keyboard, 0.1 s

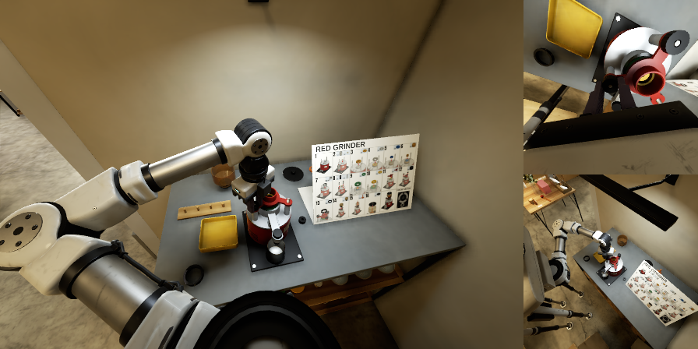R -19 434 328, 0 100 -1, 67 1 74, 25. Base. Head 4 44. Camera 628, 0 69 72, 100 0 0

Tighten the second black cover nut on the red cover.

> z20
